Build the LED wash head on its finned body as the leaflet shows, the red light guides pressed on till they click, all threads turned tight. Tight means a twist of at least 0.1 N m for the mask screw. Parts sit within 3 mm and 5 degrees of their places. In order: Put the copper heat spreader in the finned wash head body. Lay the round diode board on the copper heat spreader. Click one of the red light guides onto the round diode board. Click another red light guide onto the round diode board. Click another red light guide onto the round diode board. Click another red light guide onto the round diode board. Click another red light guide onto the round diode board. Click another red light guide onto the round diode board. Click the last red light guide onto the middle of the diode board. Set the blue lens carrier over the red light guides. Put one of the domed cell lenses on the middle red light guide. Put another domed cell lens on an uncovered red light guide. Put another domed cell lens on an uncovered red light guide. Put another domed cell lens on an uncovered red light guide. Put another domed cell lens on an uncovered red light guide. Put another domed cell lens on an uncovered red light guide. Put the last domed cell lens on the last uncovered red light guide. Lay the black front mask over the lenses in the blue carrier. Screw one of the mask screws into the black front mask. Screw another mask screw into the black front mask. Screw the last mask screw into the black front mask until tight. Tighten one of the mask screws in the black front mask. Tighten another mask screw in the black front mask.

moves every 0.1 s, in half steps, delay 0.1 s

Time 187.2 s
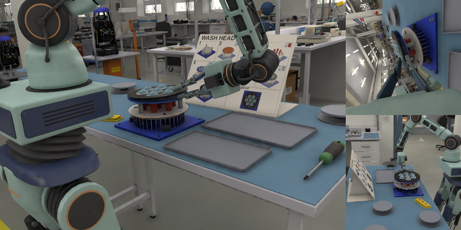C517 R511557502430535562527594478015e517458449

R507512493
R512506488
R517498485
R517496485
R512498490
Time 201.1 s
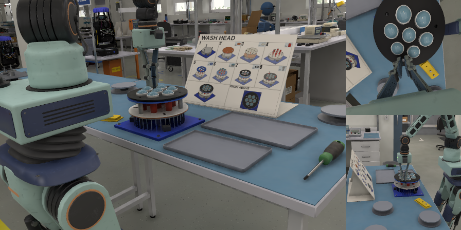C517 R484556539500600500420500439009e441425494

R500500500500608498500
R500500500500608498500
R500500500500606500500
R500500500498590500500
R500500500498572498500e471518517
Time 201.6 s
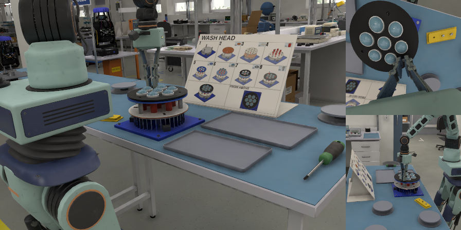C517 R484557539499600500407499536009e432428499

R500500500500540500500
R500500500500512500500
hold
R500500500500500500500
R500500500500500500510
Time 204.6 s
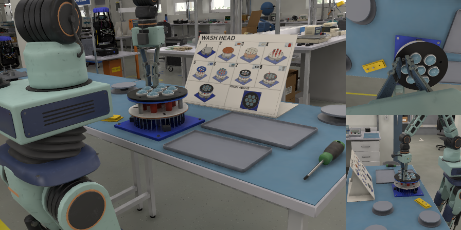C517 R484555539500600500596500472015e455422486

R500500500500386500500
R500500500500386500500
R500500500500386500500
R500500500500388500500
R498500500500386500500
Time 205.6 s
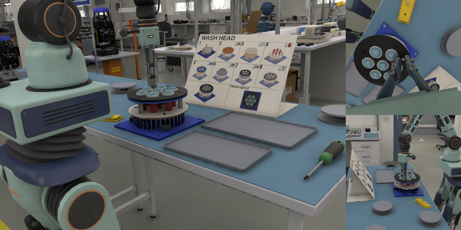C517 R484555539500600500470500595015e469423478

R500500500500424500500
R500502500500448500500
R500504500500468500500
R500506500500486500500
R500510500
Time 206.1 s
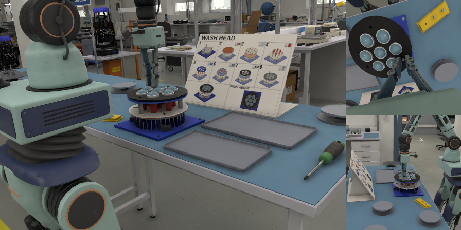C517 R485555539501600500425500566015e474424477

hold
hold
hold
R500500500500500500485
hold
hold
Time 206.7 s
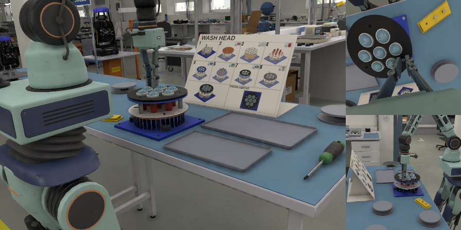C517 R484556539501600500425500566012e475425477

hold
hold
hold
R500500500500516500500
R500500500500546500500
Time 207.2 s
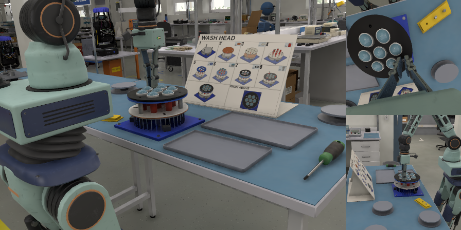C517 R485557539501600500425500566009e475425477

R500500500500576500500
R498500500500598500500
R498500500500610500500
R498500500500614500500
R500500500500616500500
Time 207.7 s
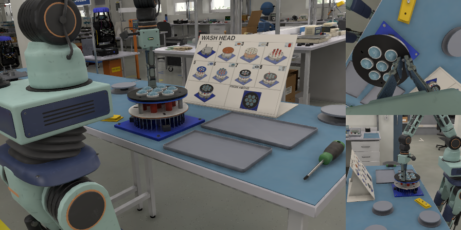C517 R485557539500600500489500599009e469423480

R500500500500614500500
R500500500500614500500
R500500500500618500500
R500500502500614500500
R500500502500614500500e469500517
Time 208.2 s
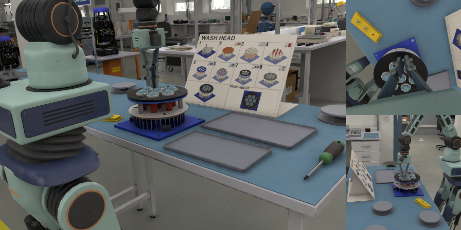C517 R484557539500600500585500553009e462423483

R500500502500616500500
R500500502500616500500
R500500500500614500500
R500500500500616500500
R500500500500614500500
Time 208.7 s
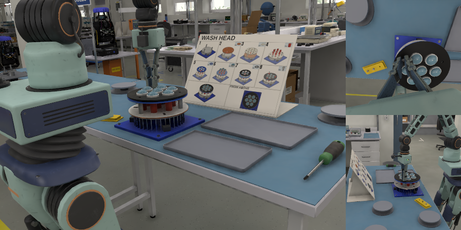C517 R484557539500600500586500449009e454423487

R500500500500614500500
R502500500500614500500
R502500500500618500500
R502500500500618500500
R502500500502616500500
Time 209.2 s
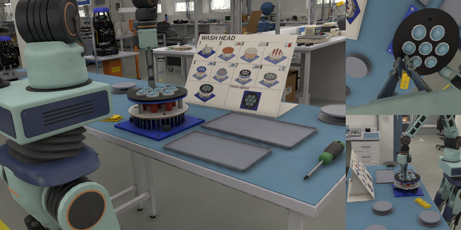C517 R484557539500600500494500400009e446424491

R500500498502616500500
R500502498500616500500e464512520
R500502498500616500500
R500502498500616500500
R500502498500616500500
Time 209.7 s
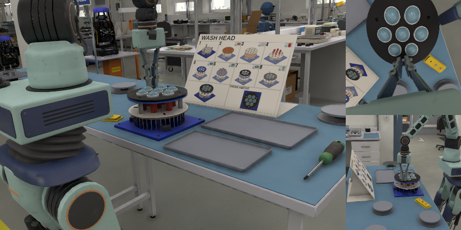C517 R484557539500600500408500460009e437426496

R500502498500616500500
R500502498500606500500
R500502498500588500500
R500502498500558500500
R500502498500526502500
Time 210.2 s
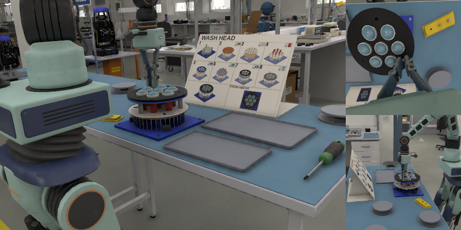C517 R484557539500600500418500557009e428431501

hold
hold
R500502498500500500510
R500502498500500500505
hold
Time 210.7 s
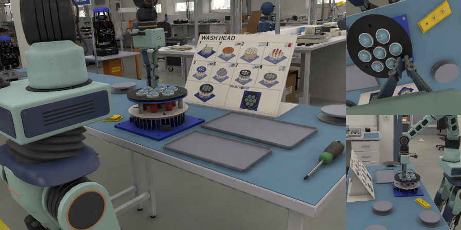C517 R484557539500600500425500566009e427432502

hold
R500500500
R498496500500494500500
R498490502500486500500
R500490500500464500500
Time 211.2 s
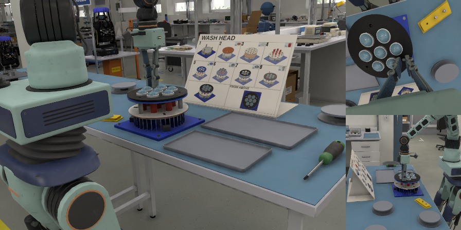C517 R484556539500600500424500565015e427431501

R500496500500438502500
R500500500500414502500
R502500500500396500500
R500498500500390500500
R500500500500388500500
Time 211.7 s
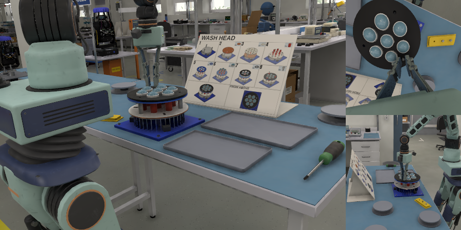C517 R484555539499600500400499505015e433427497

R500500502502388500500
R500500502502386500500
R500500500500388500500
R500500500500386500500e524494488
R500500500500386500500
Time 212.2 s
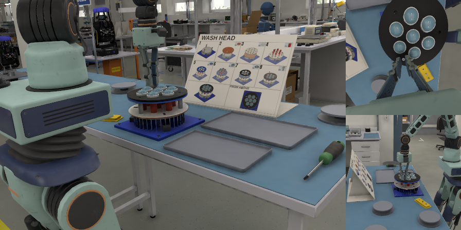C517 R484555539500600500448500415015e442424492

R498500498500388502500
R500500500500390502500
R500498500500388500500
R500500500500388500500
R500500500500388500500
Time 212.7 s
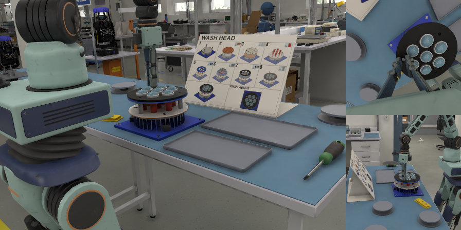C517 R484555539500600500551500414015e450422488

R502500500500388500500
R500500500500388500500
R500500500500386500500
R500500500500388502500
R500500500500388502500
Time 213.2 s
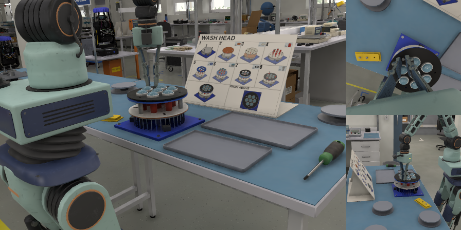C517 R484555539500600500600500505015e457422485

R500500500500388500500
R500500500500388500500e518500491
R500500500500388500500
R498500502502386500500
R500500500500386500500
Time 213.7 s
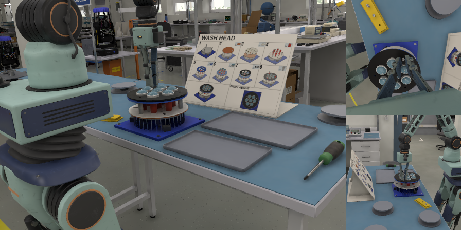C517 R484555539500600500544500590015e463422482

R500500498500386500500
R500502500500392502500
R500500500500406502500
R500500500500424500500
R500502500500448500500
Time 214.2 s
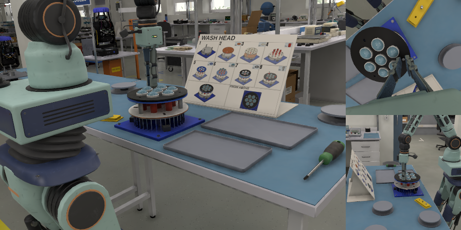C517 R484555539500600500446500584015e471423478

R500504502500470500500
R500508502502486500500
R500510500
R500508500500500500500
hold
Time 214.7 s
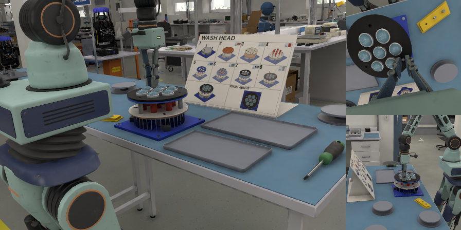C517 R484556539500600501425500566015e474424478

hold
R500502500500500500485
hold
hold
R498502500
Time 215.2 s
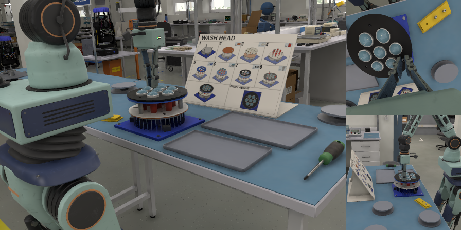C517 R485557539500600500425500566010e474425478

hold
hold
R498502500500518500500
R498502500500546500500
R498502500500576500500
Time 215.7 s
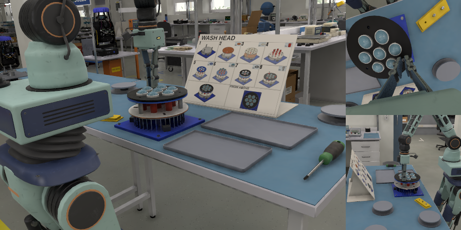C517 R485557539500600500432500573009e473424478

R498502500500600500500
R498502500500612500500
R498502500500616500500e465496516
R498502500500616500500
R498502500500618500500
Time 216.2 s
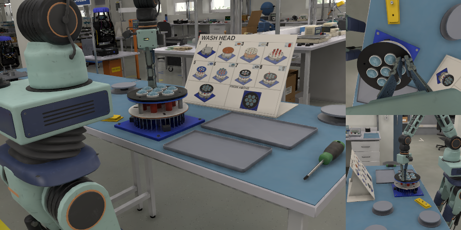C517 R485557539500600500522500598009e466423481

R498502500500618500500
R498502502500616500500
R498502502500616500500
R500502502500616500500
R500502502500618500500
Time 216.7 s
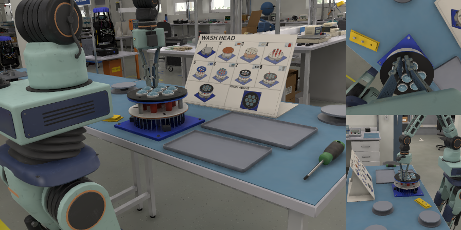C517 R484557539500600500597500524009e459423485

R500502502502616500500
R500502502502616500500
R500502502502618500500
R500502500500616500500e468504519
R502502500500616500500
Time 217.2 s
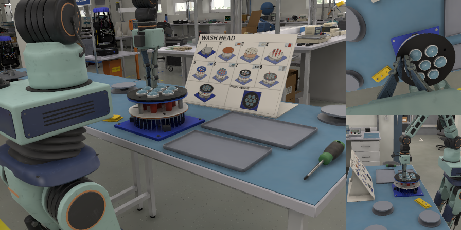C517 R484557539500600500565500424009e451423488

R502502500500616500500
R502502500500618500500
R502502500500618500500
R502502500500618500500
R502502498500616500500
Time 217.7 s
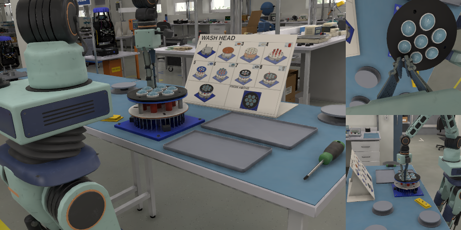C517 R484557539500600500461500408009e443424493

R502502498500614500500
R502502498500616500500
R500502498500616500500
R500502498500618500500e459522525
R500502498500614500500
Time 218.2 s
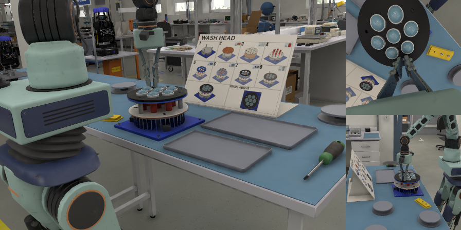C517 R484557539500600500400500492009e434427498

R500502498500606500500
R500502498500590502500
R500502498500562500500
R500502498500526500500
hold
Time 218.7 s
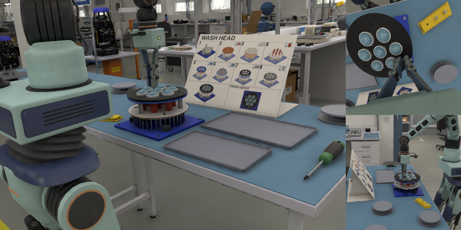C517 R484557539500600500424499565009e425432503

hold
R500502498500500500510
R498502498500500500506
hold
hold
R500500500500496502500
